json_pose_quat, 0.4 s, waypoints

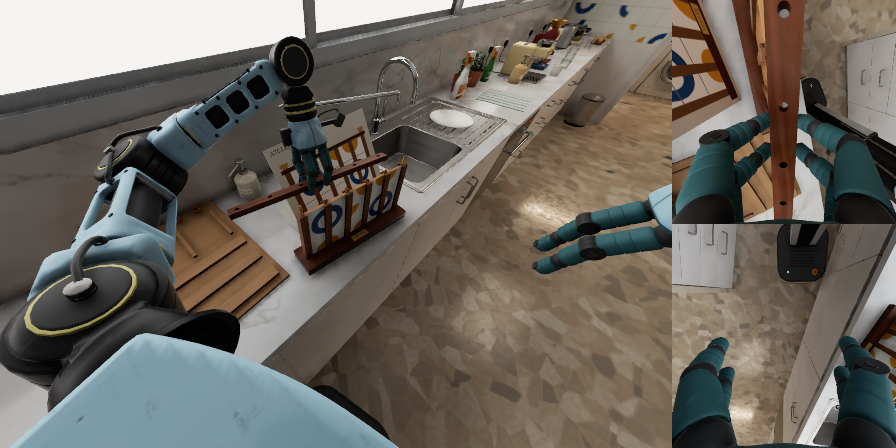R 380 -158 1307, 0 0 -100, 0 100 0, 112, tips 19 -66 131, 19 66 131, -19 66 131, -19 -66 131. L 451 300 1208, -10 -22 -97, -47 -85 24, 21, tips 18 18 130, 19 -19 130, -19 -19 130, -19 18 130. Base. Head 32 49. Camera 121 42 1532, 56 34 -75, 52 -85 0
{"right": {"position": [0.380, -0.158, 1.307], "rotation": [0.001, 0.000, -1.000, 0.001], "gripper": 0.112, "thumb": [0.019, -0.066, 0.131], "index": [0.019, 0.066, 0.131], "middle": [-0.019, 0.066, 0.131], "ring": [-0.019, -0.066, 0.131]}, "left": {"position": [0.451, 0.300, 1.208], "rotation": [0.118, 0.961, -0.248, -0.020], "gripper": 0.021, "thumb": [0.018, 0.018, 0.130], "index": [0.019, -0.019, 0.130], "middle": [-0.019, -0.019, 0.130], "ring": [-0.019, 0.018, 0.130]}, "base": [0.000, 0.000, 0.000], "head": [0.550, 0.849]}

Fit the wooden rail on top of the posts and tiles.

{"right": {"position": [0.380, -0.159, 1.306], "rotation": [0.001, 0.000, -1.000, 0.000]}, "left": {"position": [0.547, 0.206, 1.187], "rotation": [-0.014, 0.981, -0.196, -0.003], "gripper": 0.007, "thumb": [0.018, -0.007, 0.118], "index": [0.019, 0.020, 0.105], "middle": [-0.019, 0.019, 0.106], "ring": [-0.019, -0.018, 0.107]}}
